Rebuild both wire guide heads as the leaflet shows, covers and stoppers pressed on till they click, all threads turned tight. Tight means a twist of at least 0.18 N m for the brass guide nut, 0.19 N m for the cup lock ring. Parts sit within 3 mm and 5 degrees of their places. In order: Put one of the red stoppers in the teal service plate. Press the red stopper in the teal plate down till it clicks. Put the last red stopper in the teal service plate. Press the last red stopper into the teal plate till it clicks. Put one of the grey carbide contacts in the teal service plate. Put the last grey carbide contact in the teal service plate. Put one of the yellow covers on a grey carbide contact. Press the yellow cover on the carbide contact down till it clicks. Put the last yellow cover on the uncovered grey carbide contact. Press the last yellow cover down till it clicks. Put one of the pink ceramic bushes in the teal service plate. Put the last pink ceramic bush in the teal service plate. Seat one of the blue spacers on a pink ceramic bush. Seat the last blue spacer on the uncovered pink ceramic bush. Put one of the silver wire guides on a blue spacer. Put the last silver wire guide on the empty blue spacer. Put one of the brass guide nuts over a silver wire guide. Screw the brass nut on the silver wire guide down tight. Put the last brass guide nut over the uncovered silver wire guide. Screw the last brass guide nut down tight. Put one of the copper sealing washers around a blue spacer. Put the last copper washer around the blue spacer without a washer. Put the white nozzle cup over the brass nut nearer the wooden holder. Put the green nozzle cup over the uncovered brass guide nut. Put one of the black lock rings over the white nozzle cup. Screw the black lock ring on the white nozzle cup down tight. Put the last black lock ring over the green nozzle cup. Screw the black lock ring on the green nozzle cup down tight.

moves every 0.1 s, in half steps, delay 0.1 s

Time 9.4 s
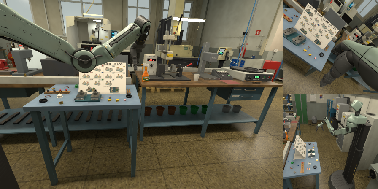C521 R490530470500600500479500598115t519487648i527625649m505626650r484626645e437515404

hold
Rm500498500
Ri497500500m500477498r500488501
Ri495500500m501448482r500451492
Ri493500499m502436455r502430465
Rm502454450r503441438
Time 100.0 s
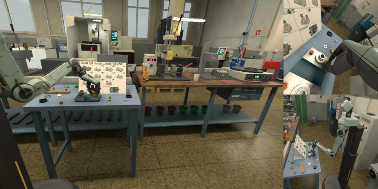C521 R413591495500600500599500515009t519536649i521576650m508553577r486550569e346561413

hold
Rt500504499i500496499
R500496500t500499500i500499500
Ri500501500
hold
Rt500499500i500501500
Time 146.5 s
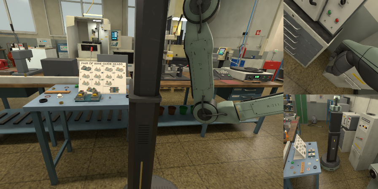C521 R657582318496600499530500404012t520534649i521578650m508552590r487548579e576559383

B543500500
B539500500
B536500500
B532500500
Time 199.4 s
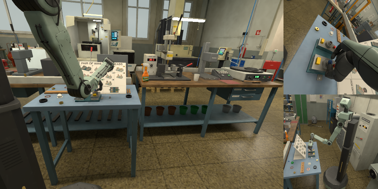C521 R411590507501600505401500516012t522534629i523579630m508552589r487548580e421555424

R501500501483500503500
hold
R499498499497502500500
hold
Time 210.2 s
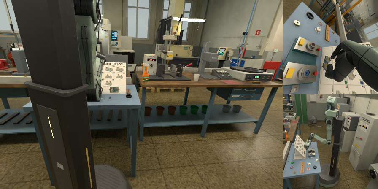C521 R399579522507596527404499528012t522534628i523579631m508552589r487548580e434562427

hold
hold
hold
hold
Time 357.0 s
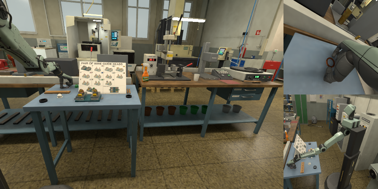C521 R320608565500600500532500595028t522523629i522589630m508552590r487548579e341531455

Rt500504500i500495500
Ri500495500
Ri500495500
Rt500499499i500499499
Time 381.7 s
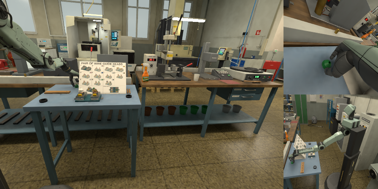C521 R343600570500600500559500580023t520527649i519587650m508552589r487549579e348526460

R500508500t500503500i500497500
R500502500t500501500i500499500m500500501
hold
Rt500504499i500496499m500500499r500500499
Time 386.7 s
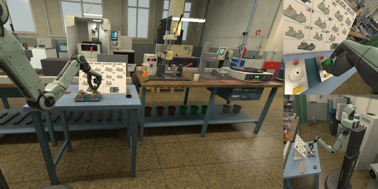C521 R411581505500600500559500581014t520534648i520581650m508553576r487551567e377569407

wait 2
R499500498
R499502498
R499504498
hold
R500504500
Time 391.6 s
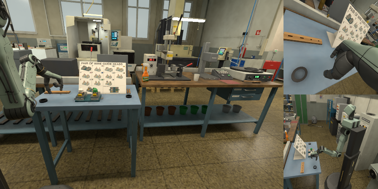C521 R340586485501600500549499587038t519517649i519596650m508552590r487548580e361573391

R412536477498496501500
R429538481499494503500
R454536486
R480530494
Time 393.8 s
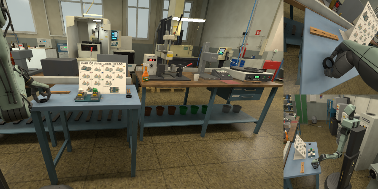C521 R320602481500600500546500589030t520523649i520590650m507552589r487548580e359573387

Rt500505499i500494499m501500498r500501498
Rt500509498i501491498m501500496r500500496
Rt500510498i501490498
Rt501511499i501490499m500500496r500500496
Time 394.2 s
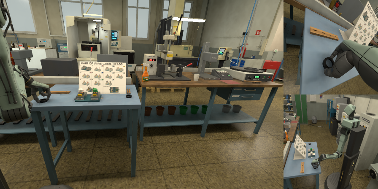C521 R319602481500600500546500589028t519523649i519589650m508552587r487549578e359573387

Rm500500496r500500497
Rm500500496r500500497
Rt501510498m500500496r500501497
hold
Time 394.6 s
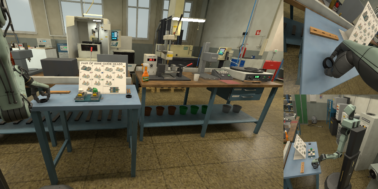C521 R319602481500600500546500589027t519524649i519589650m508552582r487548573e359573387

R500498500m500500496r500501497
R500490500
R503476501m500501497r500501497
R512456504
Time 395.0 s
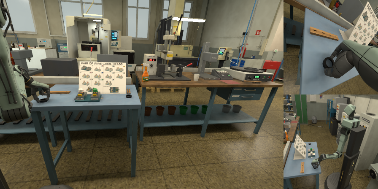C521 R320601481500600500546500589027t519524649i519589650m508552578r487550570e359573387

R530442510
R558446518m500501499r500502499
R582456526
R593462529
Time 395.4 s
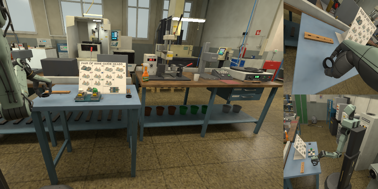C521 R327590483500600500546500589028t519524649i519589650m508553576r487551568e358573390

R598466529
R598468529
R597466531
R597468531
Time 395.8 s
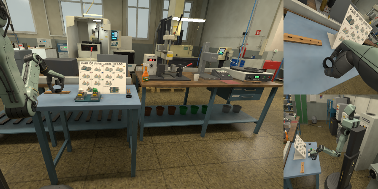C521 R348583489499600500546501589028t519524649i519589650m508554575r487552567e362572393

R597470531
R599480530
R596490530
R582504526
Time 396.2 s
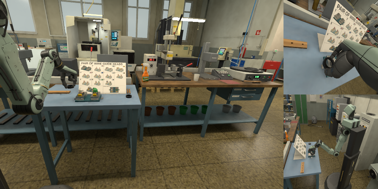C521 R367577496499600500546501589028t519524649i519589650m508554575r487552567e366571400

R564516519
R537522510
R514522503
R503514501
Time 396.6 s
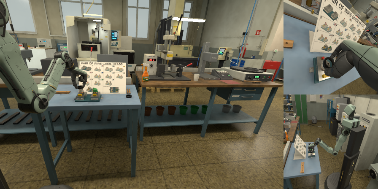C521 R384579501499600500546501589028t519524649i519589650m508554575r487552567e369571402

hold
hold
hold
hold
R497506499
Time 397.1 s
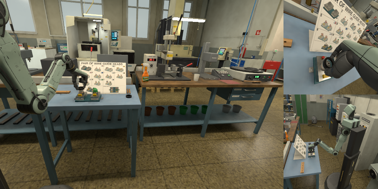C521 R384581501500600500546500589028t519524649i519589650m508554575r487552567e369571401

R496514498
R499520498
R500522500
R500520500
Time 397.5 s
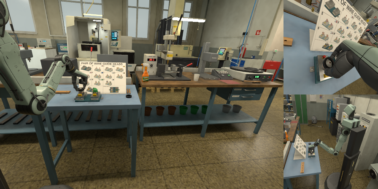C521 R384584501500600500546500589028t519524649i519589650m508554575r487552567e369571399

R500516500500504500500
R500510500500524500500
R499502498500546500500
R497500499500558500500
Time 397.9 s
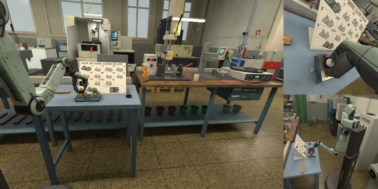C521 R384587501500600500549500587028t519525648i519589650m508554575r487552567e368572398

R498500501499556498500
R498498501499534498500
hold
hold
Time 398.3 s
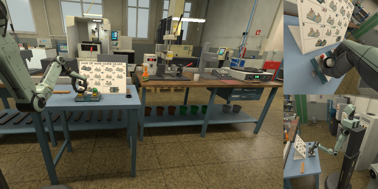C521 R384587501500600500580500560028t519525648i519589650m508554575r487552567e366570403

Rt501507499i501492499
R500500500t500502500i500497500
Rt500499500i500501500
hold
Rt500499500i500501500
Ri500501500
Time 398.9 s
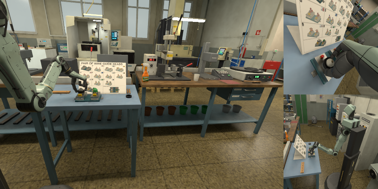C521 R384587501500600500580500560031t518523649i519592650m508554575r487552567e366570403

Rt500497500i500503500
Rt500494500i500505500m500499504r500498503
Rt501494500i500504500m500499507r500497507
Ri500502500m500500507r500497508
Rm500500507r500498508
Rm500500507
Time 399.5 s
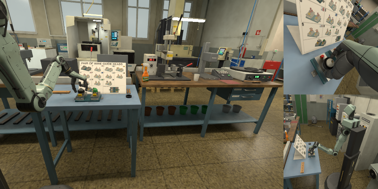C521 R384587501500600500580500560038t519517649i519596650m508553581r487550572e366570403

Rr500500503
Rm500500503r500500502
hold
hold
R500500500500502500500m500500501
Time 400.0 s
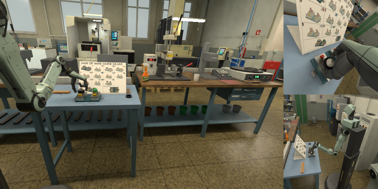C521 R384587501500600500580500560039t519516649i519596650m508553589r487548579e366570403

R502498499
R503498501500502500500
R500498500500504500500
R492500495
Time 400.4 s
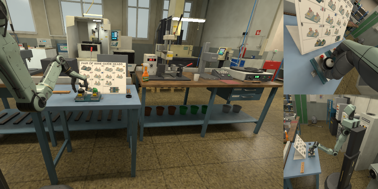C521 R384587501500600500581500559039t519516649i519596650m508553590r487548580e366570404

R486500485500500500500
R495500465500496500500
R503498448500494500500
R493500443500494500500i500494500
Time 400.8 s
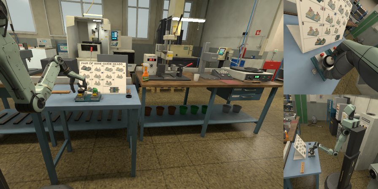C521 R383587498500600500581500559041t519516649i519601650m508553590r487548580e366571401

R474500450500494500500i501493500
R455500474498494501500i501493499
R445500499498494501500i502493499
R448502523498494501500i502497500
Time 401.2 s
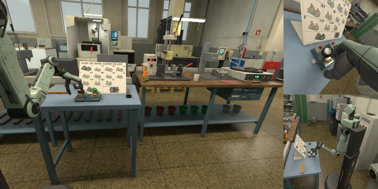C521 R378587488500600500578499562039t519516649i518596650m508553590r487548580e366573392

R456502544500492500500
R480500555500492500500i501505501
R504500556499494503500i500507501
R529498546501494502500i499507500
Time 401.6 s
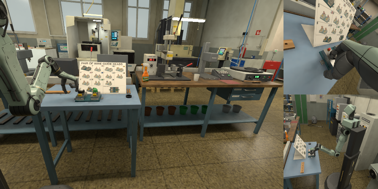C521 R369587493501600500576499565036t519516649i520589649m508553590r487548580e363572398

R547498530500494500500i499508500
R557500505500494500500i498507500
R560500479502494499500i498506500
R548500456502496499500i498501500
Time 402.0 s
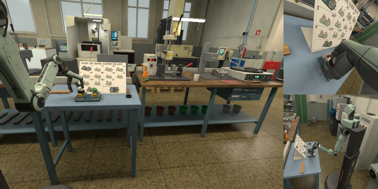C521 R377587502500600499572501570040t519516649i521598650m508553590r487548580e365570402

R531500443500496500500i498498500
R505500443500494500500i499495500
R481500451500494500500i500495500
R461500468500494500500i501495500
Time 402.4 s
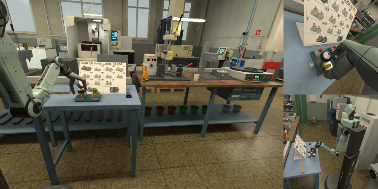C521 R384587491500600500569500572041t519516649i518600650m508553590r487548580e367573392

R449500490500494500500i501495500
R446500515500494500500i501497500
R449500539498492501500i501499500
R469500557498492501500i501504501
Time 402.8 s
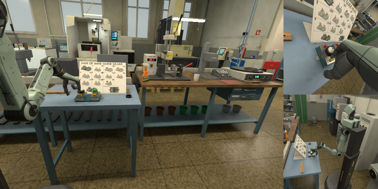C521 R375587487501600500566499575037t519516649i519591649m508553590r487548580e366573388

R495500560500494500500i501505501
R522500550501494502500i500508501
R543498535501494502500i499508500
R557498512501494502500
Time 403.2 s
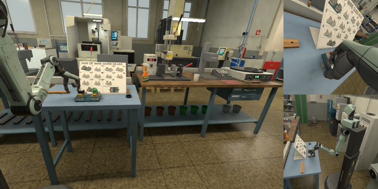C521 R372587498500600499562500578037t519516649i521593650m508553590r487548580e365572397

R562500490500496500500i498505500
R556500465502496499500
R539500450502496499500i498496500
R515500444500496500500i499494499
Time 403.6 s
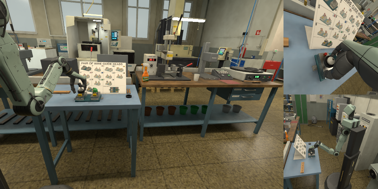C521 R383587497500600500558500581042t519516649i520603650m508553590r487548580e368572395

R489500448499494498500i500493499
R465500463499494498500i500493499
R451500481500494500500i501495500
R445500506500494500500i501496500
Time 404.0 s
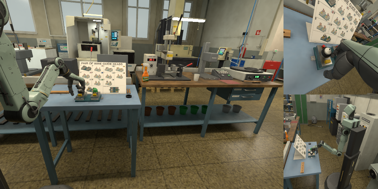C521 R383587486501600500555500583040t519516649i518597649m508553590r487548580e368574385

R446500531498492501500i501500501
R462500549498492501500
R485502556500494500500i500505501
R514500553501494502500i500507501
